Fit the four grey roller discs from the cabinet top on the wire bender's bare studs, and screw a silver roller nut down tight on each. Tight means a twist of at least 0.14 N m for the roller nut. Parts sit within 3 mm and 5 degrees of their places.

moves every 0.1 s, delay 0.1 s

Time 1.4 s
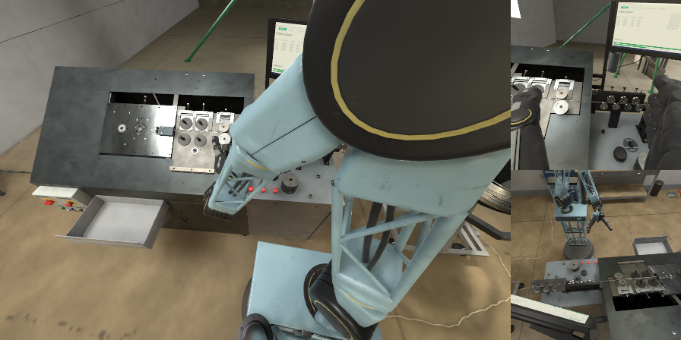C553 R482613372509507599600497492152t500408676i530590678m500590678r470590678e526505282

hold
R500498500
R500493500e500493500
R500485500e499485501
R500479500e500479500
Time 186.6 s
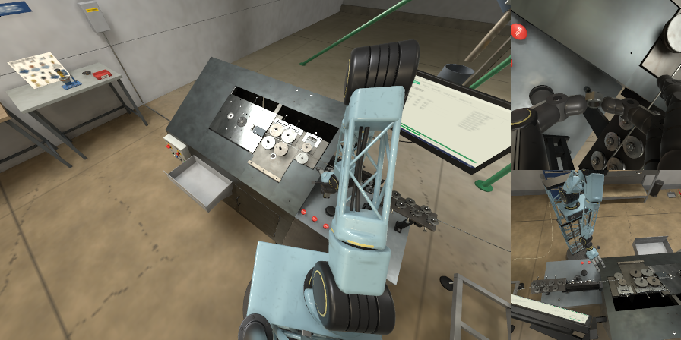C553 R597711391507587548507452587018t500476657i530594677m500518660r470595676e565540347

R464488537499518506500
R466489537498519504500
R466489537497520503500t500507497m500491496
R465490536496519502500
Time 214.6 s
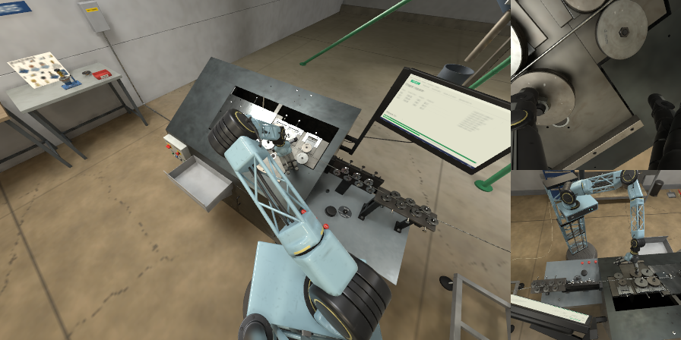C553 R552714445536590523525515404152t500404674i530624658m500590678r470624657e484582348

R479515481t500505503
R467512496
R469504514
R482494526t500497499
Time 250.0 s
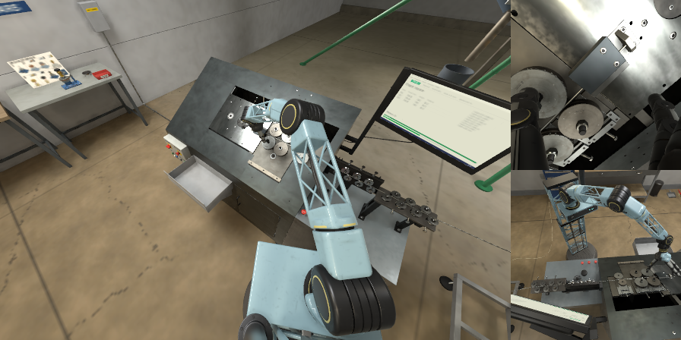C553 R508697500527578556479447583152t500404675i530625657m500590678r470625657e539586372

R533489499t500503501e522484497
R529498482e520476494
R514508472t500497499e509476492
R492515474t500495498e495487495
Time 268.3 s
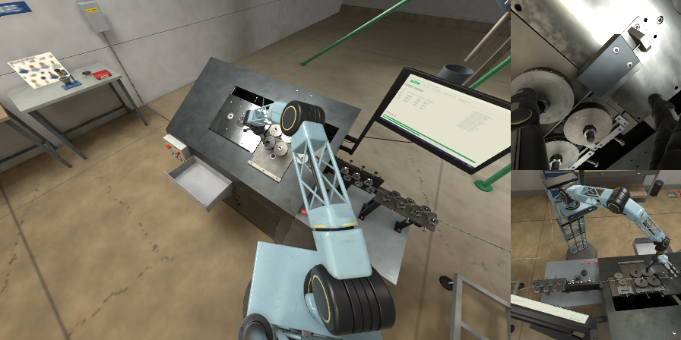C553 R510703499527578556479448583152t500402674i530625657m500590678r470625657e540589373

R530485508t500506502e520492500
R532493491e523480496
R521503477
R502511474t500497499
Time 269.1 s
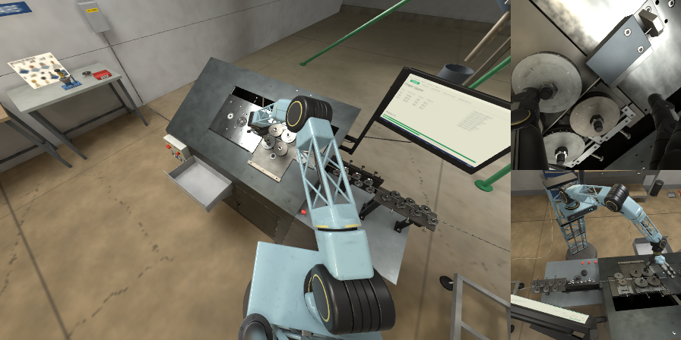C553 R515703495527578557478447582152t500405675i530625657m500590678r470625657e542583372

R496487529t500505502
R516484522t500507503
R530485509t500507503e522493500
R532493492e523481497
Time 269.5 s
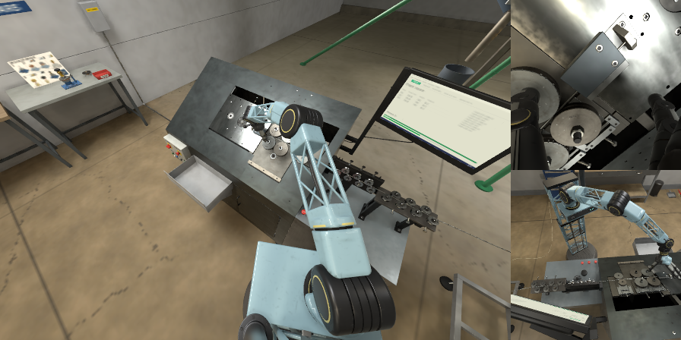C553 R511700504527578556480447583152t500407676i530625657m500590678r470625657e540591374

R522503477
R509507477t500497499
R501505488t500495498
R500501498
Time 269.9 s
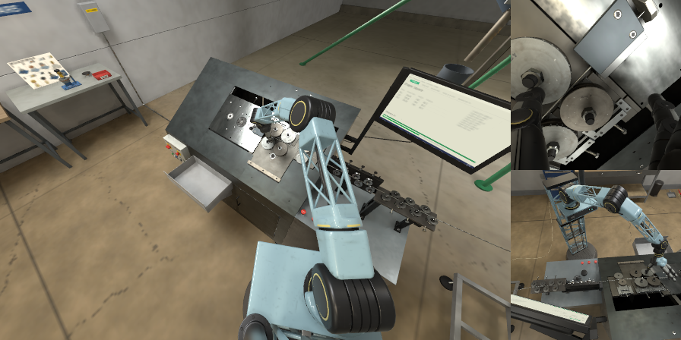C553 R521700498527578557479447582152t500411677i530625657m500590678r470625657e546582372

hold
hold
R492504497
R486508494
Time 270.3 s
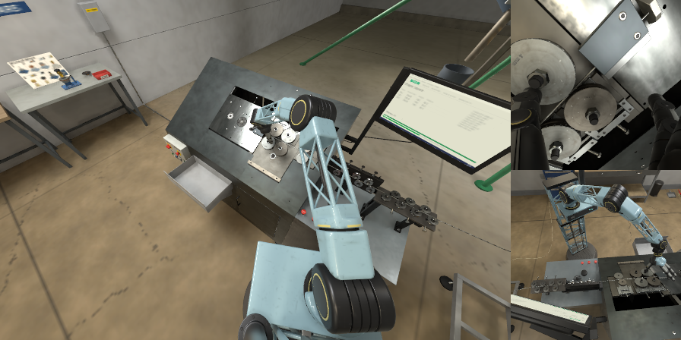C553 R521700497527578557479447582152t500407676i530625657m500590678r470625657e546582372

R482508496
R479505501
R481502508t500503501
R485499514t500505502
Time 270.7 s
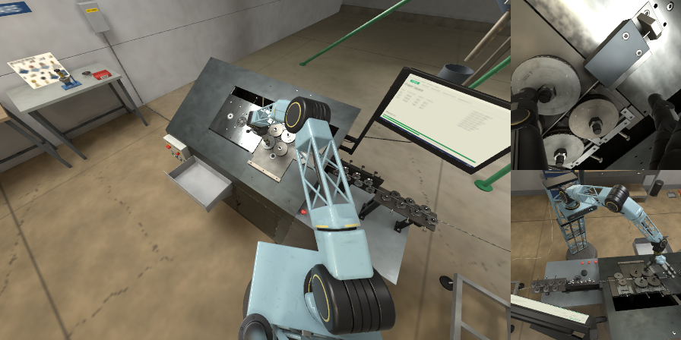C553 R514703496527578556478448582152t500403674i530625657m500590678r470625657e542584372

R492495517t500507503
R500491518t500508504
R508489516t500508504
R515489513t500508504
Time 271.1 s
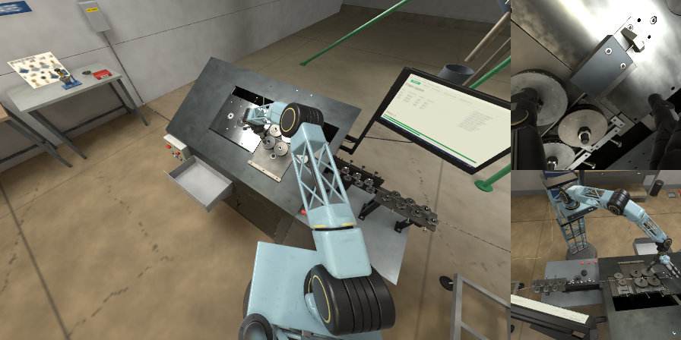C553 R510702501527578556480448583152t500405674i530625657m500590678r470625657e540590374

R520491505e515495500
R521494498t500501500
R517497492t500497498
R511501487t500495498
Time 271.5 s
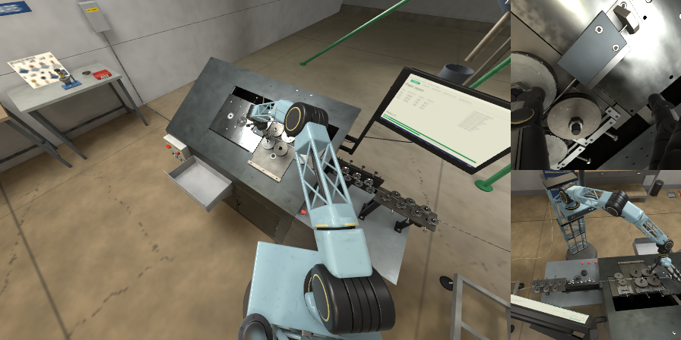C553 R516698504527578557480447582152t500412678i530625657m500590678r470625657e544589374

R505505484t500494498
R500508483t500492497
R492510485t500492496
R486510488
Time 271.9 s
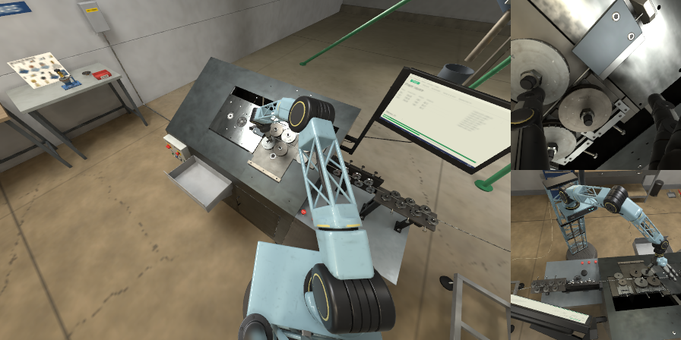C553 R520700498527577557478447582152t500411678i530625657m500590678r470625657e545583372

R486507490t500495497
R489503490
R496500494t500501501
Rt500503502
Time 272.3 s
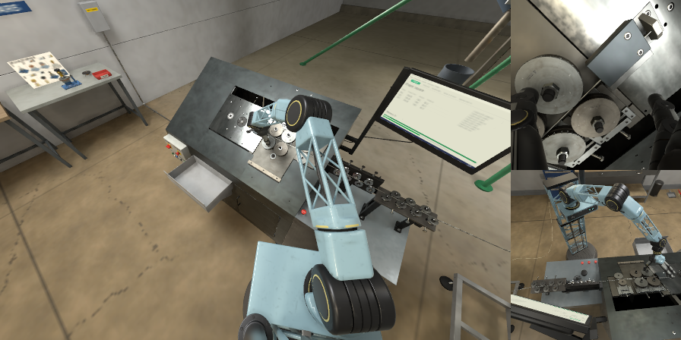C553 R516703493527578557479447582152t500404674i530625657m500590678r470625657e543581371

hold
hold
hold
Rt500501500
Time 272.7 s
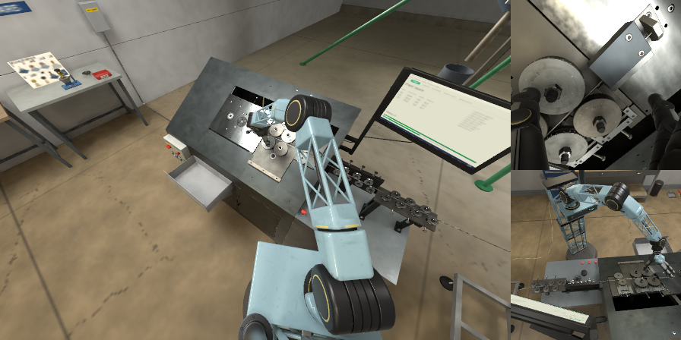C553 R515703493527578557479447582152t500406676i530625657m500590678r470625657e542581371

R501500499
hold
hold
R500500500
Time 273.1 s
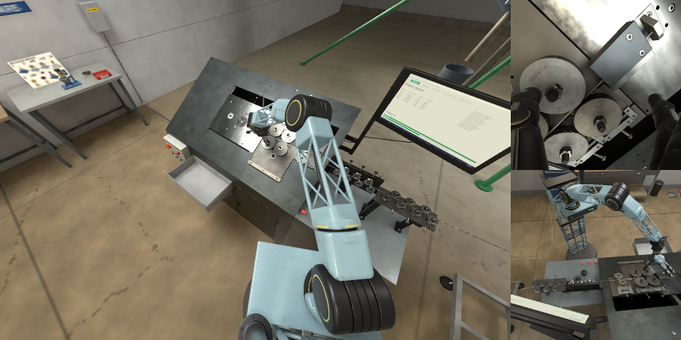C553 R515703493527578557479447582152t500407676i530625657m500590678r470625657e542581371

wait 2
R498494495t500504500m500496500
R496489492499498499500t500508500m500493500
R497492492496489494500t500510500m500491500
R500499494492480489500t500510500m500490500e512495499
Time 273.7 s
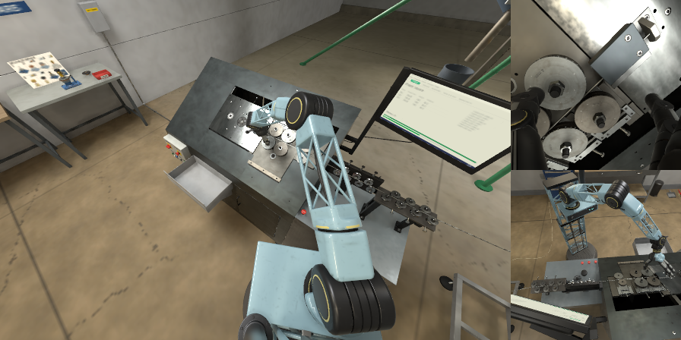C553 R514700491526578557475449582148t500413676i530625657m500584678r470625657e542578370

R503502496491476487500t500510500m500490500e515498501
R503502496491475486500t500508500m500490500e513498500
R501501495491475486500t500506500m500490500e512500501
R501501495490475486500t500506500m500489500
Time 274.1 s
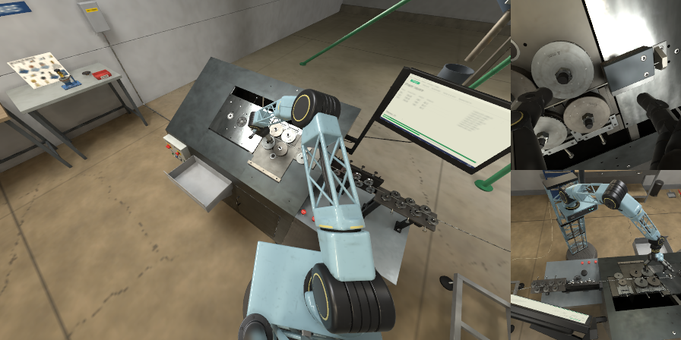C553 R515701489522580556438468571124t500424676i530625657m500571678r470625657e547577370

R502502495490475486500t500506500m500489500
R502502495491476486500t500507500m500489500
R501502495491476486500t500508500m500489500
R501502496490475486500t500508500m500489500e513505502
